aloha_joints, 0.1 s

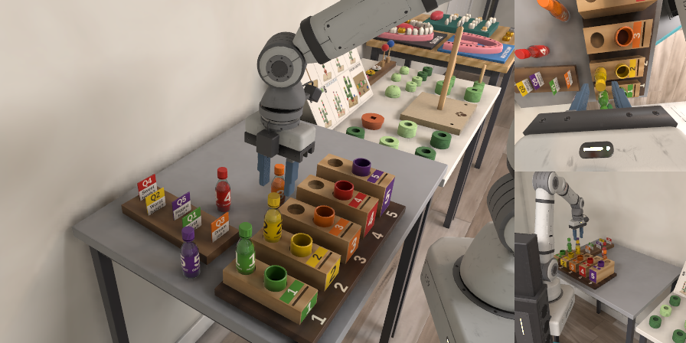R joints 8 7 117 0 56 -66, 472 -59 964, 1 0 -100, -85 53 -1, 42. Torso joints 399. Base. Camera 471 610 1417, 5 -84 -54, -100 -6 1
[0.141, 0.122, 2.039, -0.001, 0.971, -1.148, 0.38, 0.399, 0.000, 0.000, 0.000]

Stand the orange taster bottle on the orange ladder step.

[0.242, 0.106, 2.057, 0.000, 0.971, -1.248, 0.38, 0.399, 0.000, 0.000, 0.000]
